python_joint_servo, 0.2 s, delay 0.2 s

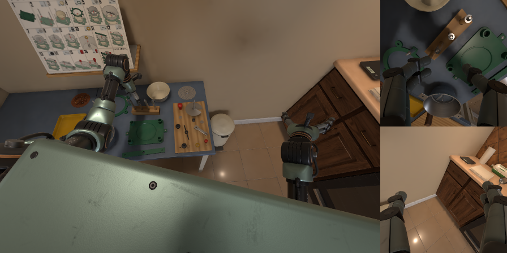R joints -18 12 128 -32 -52 110, 504 -371 332, 83 -44 -33, -30 -87 39, 126, tips 0 -75 146, 12 74 147, -12 74 147. L joints 25 24 74 18 -98 46, 543 436 185, 3 7 -100, -59 -81 -7, 53, tips 0 41 146, 12 -29 147, -12 -29 147. Torso joints 892. Base. Head 13 63. Camera 115 15 833, 44 10 -89, 23 -97 0
right.servo_j([-0.315, 0.213, 2.239, -0.554, -0.913, 1.913])
right.gripper.move(0.126)
right.move_thumb(0.000, -0.075, 0.146)
right.move_index(0.012, 0.074, 0.147)
right.move_middle(-0.012, 0.074, 0.147)
left.servo_j([0.445, 0.427, 1.284, 0.323, -1.713, 0.811])
left.gripper.move(0.053)
left.move_thumb(0.000, 0.041, 0.146)
left.move_index(0.012, -0.029, 0.147)
left.move_middle(-0.012, -0.029, 0.147)
torso.move(0.892)
base.move(0.000, 0.000, 0.000)
head.move(0.228, 1.098)

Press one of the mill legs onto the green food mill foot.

right.servo_j([-0.315, 0.213, 2.239, -0.554, -0.913, 1.914])
left.servo_j([0.542, 0.492, 1.039, 0.406, -1.617, 0.605])
left.gripper.move(0.030)
left.move_thumb(0.000, 0.028, 0.146)
left.move_index(0.012, -0.022, 0.147)
left.move_middle(-0.012, -0.022, 0.147)
base.move(0.000, 0.000, -0.001)
